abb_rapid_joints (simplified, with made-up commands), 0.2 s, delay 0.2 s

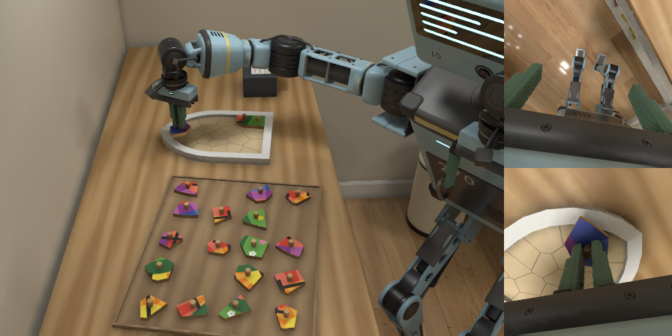R joints 125 81 -85 56 -94 97 -48, 423 -731 78, 0 0 -100, 39 -92 0, 11. L joints 139 27 -60 114 -58 115 -81, 350 107 289, 0 0 -100, 0 -100 0, 110. Torso joints 334. Base. Camera 1142 413 915, -52 -61 -60, -75 66 -1
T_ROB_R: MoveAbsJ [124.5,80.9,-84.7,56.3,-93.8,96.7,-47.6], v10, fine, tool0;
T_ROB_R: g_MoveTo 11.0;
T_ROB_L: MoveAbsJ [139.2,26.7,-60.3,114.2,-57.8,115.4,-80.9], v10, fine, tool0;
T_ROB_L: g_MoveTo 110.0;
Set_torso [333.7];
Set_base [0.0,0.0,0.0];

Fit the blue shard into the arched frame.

T_ROB_R: MoveAbsJ [122.2,80.5,-85.4,47.5,-93.5,93.5,-63.3], v200, fine, tool0;
T_ROB_R: g_MoveTo 7.0;
T_ROB_L: MoveAbsJ [138.5,26.9,-60.6,114.6,-58.2,115.0,-81.0], v20, fine, tool0;
Set_torso [338.1];
Set_base [0.1,0.0,0.0];
